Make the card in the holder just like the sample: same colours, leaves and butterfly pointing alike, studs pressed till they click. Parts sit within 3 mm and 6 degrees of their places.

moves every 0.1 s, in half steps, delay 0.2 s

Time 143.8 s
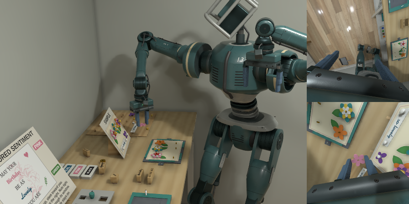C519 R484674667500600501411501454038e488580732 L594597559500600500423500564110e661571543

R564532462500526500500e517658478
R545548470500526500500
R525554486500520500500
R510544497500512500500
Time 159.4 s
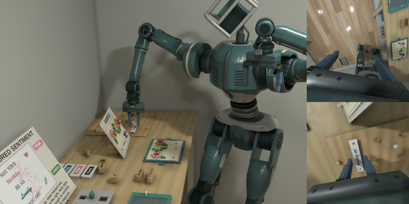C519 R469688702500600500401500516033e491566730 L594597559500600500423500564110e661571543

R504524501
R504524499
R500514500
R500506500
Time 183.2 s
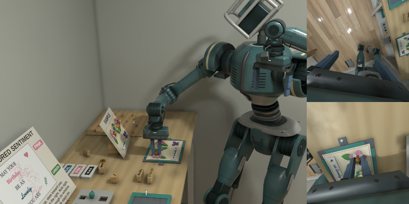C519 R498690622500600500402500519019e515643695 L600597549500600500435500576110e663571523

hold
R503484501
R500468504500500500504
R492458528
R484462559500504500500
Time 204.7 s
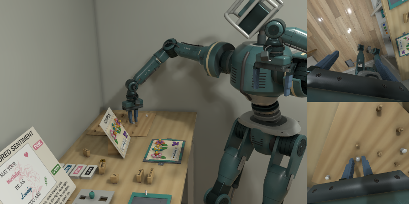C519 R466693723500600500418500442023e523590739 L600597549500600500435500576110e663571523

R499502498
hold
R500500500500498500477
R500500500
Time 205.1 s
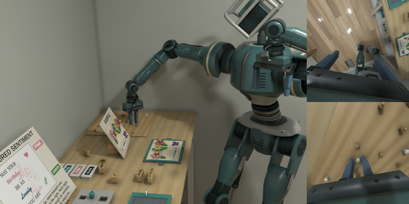C519 R466694723500600500418500442023e523591739 L600597549500600500435500576110e663571523

hold
hold
hold
hold
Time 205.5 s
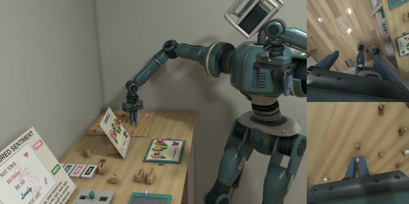C519 R466694723500600500419500442012e523592739 L600597549500600500435500576110e663571523

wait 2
R500484500
R501466497
R507446483
R519440462499496498500
R530452434499494498500
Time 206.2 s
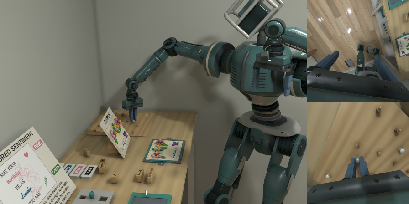C519 R466690722499600500419500442012e523588739 L600597549500600500435500576110e663571523

R541476414499494498500
R546494402500494500500
R546500398500494500500
R546502398499494498500
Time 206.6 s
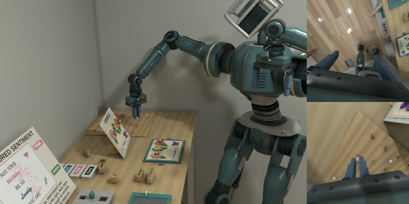C519 R472681710500600500421500439012e524579738 L600597549500600500435500576110e663571523

R546504398499494498500
R547506400499494498500
R549506399499494498500
R547504400499494498500
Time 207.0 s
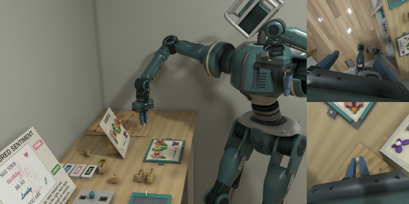C519 R482681689500600500424500435012e522585738 L600597549500600500435500576110e663571523

R545502400500494500500
R547502400500494500500
R549502399500494500500
R549502399500494500500
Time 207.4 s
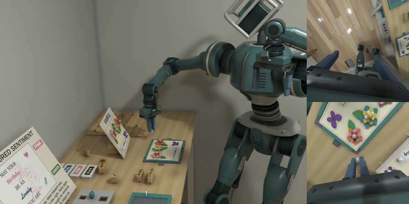C519 R492681668500600500426500432012e522615736 L600597549500600500435500576110e663571523

R547500400500494500500
R547500400500492500500
R545502400500492500500e480542408
R546504402500494500500e470516410
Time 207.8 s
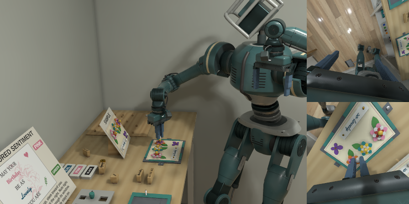C519 R503681644500600500430500429012e519635719 L600597549500600500435500576110e663571523

R543504406500496500500e474506413
R538510417500494500500e484508421
R531518432e489504436
R521526456497496499500e495504462
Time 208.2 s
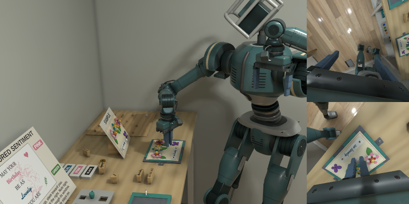C519 R513682623500600501433500426012e514640699 L600597549500600500435500576110e663571523

R511528477
R504520494
R500508500500500500500
hold
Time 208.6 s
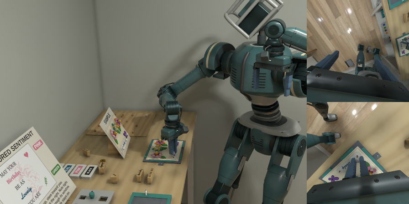C519 R517687615500600500435500424012e513642690 L600597549500600500435500576110e663571523

R500500500
hold
R503502501
R504504503
R503510501
R500512500
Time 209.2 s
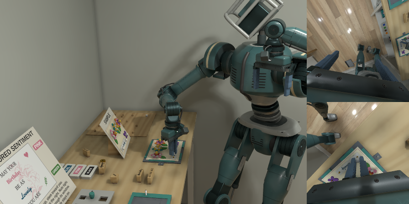C519 R517687615500600500435500424012e513642690 L600597549500600500435500576110e663571523

R500512500
R501512502
R501514502
R500518500
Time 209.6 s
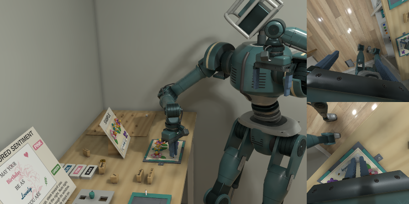C519 R517689615500600500435500424012e514643690 L600597549500600500435500576110e663571523

R500520500
R500526500
hold
hold
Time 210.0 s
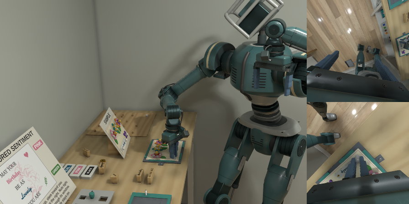C519 R517691615500600500435500424012e514643691 L600597550500600500435500576110e663571523

R500510500
R500502500502500499510
R500500500502500499507
hold
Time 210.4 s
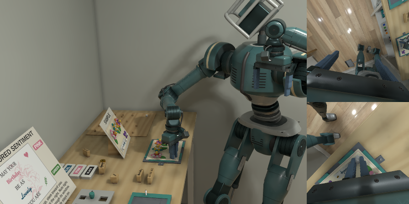C519 R518692615500600500435500424012e514643691 L600597549500600500435500576110e663571523

hold
hold
hold
R500484500
R497466504500498500504
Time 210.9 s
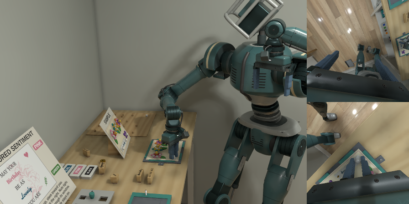C519 R518692615500600500435501424019e514643690 L600597549500600500435500576110e663571523

R490452520
R481452543500496500500
R466466567500494500500
R457482585500494500500
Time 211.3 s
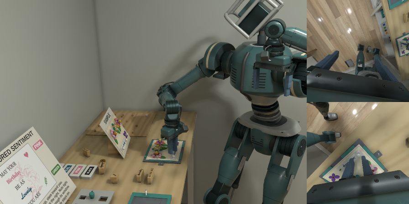C519 R516684618500600500436500423023e513641692 L600597549500600500435500576110e663571523

R453494596499494498500
R453498596499494498500
R453500596500494500500
R453500596500494500500
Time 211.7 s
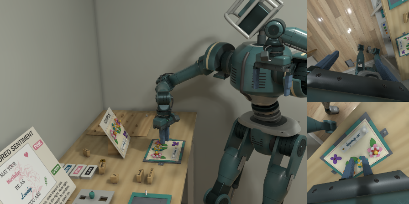C519 R507681636500600500440500420023e512632709 L600597549500600500435500576110e663571523

R452500594500494500500
R450498595500494500500
R451498597
R450498595500496500500
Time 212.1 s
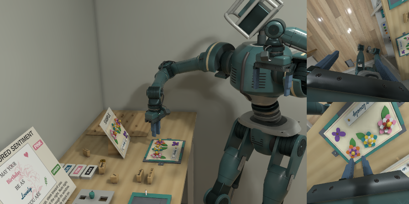C519 R497681656500600500444500417023e516617727 L600597549500600500435500576110e663571523

R447498592500494500500
R443498590501494502500
R435498587503494501500
R429498579502494499500
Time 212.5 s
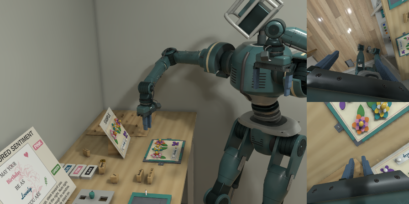C519 R486681676500600499447500415023e521601737 L600597549500600500435500576110e663571523

R423498570500494500500
R416498560500494500500
R408500549501492502500
R404502540501492502500
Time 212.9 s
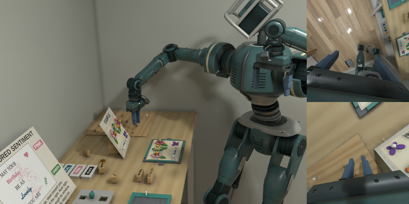C519 R470681692500600500451500413023e522596739 L600597549500600500435500576110e663571523

R402504532501494502500
R407510527502494499500
R422522522502494499500
R441532515501494502500
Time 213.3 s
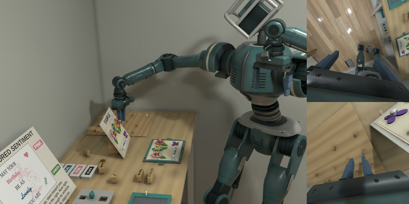C519 R449682701500600500455500411023e518609733 L600597549500600500435500576110e663571523

R464536508
R484534503503498501500
R496522500503498501500
hold
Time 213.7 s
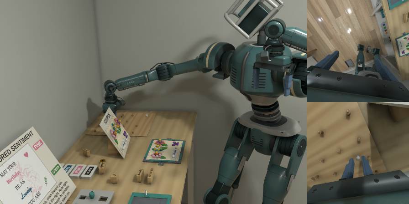C519 R439687703500600499458499409023e511618720 L600597549500600500435500576110e663571523

hold
hold
R498510501
R497520504
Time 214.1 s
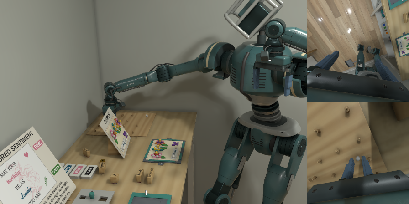C519 R438690704500600500459500409023e510620718 L600597549500600500435500576110e663571523

R497520504
R498512501
R500506500
R500502500
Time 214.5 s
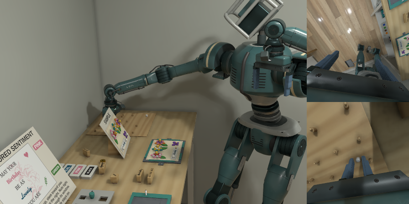C519 R438693704500600500458500409023e510621716 L600597549500600500435500576110e663571523

hold
R500500500500500500477
hold
hold
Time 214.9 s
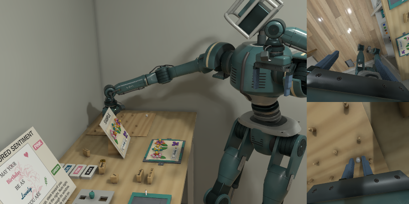C519 R438694704500600500458500409023e510621716 L600597549500600500435500576110e663571523

hold
hold
hold
R500484500
R502466499500502500500
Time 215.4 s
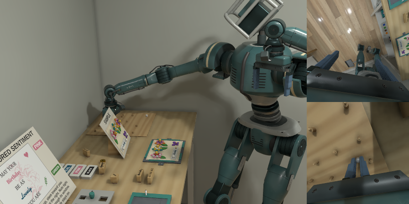C519 R438694704500600500458500409012e510621716 L600597549500600500435500576110e663571523

R518448491500508500500
R541442483500516500500
R567456474500520500500
R589478464497520499500
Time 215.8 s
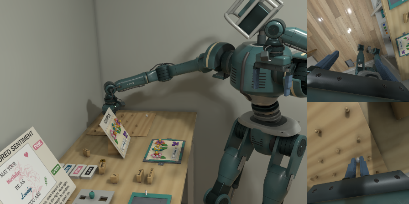C519 R439687703500600500456500410012e511618720 L599597549500600500435500576110e663571523

R600494454497520499500
R600500450499522498500
R597502442499522498500
R593502435499522498500
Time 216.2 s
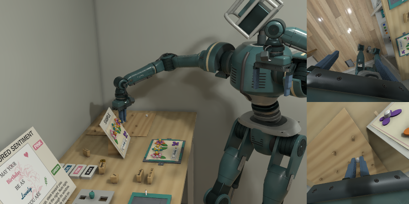C519 R456681696499600501444500417012e519606735 L600597549500600500435500576110e663571523

R591502430499522498500
R587504427497522499500
R582504425499522498500
R580502422499520498500
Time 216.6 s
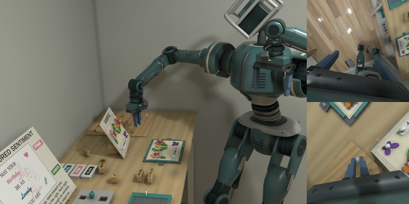C519 R476681683499600501431500427012e521600738 L600597549500600500435500576110e663571523

R578500418499520498500
R577502421500520500500
R576502419500522500500
R577502421500522500500
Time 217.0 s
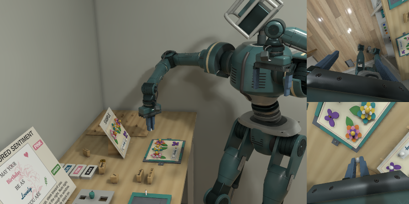C519 R493681667500600500421500439012e520607735 L600597549500600500435500576110e663571523

R577504421500520500500
R574506422500520500500
R566512430500522500500
R554518445500520500500
